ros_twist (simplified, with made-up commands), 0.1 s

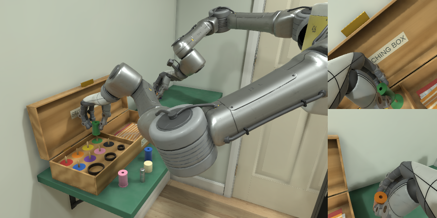R 647 -143 136, 40 24 -88, 62 -78 7, 21, tips 16 33 134, 24 70 135, 6 70 135, -11 66 132. L 755 166 113, 14 -2 -99, -98 11 -14, 21, tips 15 -31 134, 25 -68 135, 6 -70 135, -12 -63 132. Base. Camera 296 808 498, 29 -87 -39, -95 -32 3

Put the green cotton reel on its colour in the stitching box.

right_twist: {linear: {x: 0.000, y: 0.000, z: 0.000}, angular: {x: 0.00, y: 0.00, z: 0.00}}
right_gripper: {position: 0.006}
right_thumb: {thumb_x: 0.000, thumb_y: 0.000, thumb_z: 0.000}
right_index: {index_x: 0.000, index_y: 0.000, index_z: 0.000}
right_middle: {middle_x: 0.000, middle_y: 0.000, middle_z: 0.000}
right_ring: {ring_x: 0.000, ring_y: 0.000, ring_z: 0.000}
left_twist: {linear: {x: 0.001, y: -0.002, z: -0.014}, angular: {x: 0.03, y: 0.10, z: 0.00}}
left_gripper: {position: 0.007}
left_thumb: {thumb_x: -0.001, thumb_y: 0.009, thumb_z: 0.000}
left_index: {index_x: 0.000, index_y: 0.000, index_z: 0.000}
left_middle: {middle_x: 0.000, middle_y: 0.000, middle_z: 0.000}
left_ring: {ring_x: 0.000, ring_y: 0.000, ring_z: 0.000}
cmd_vel: {linear: {x: 0.000, y: 0.000}, angular: {z: 0.00}}
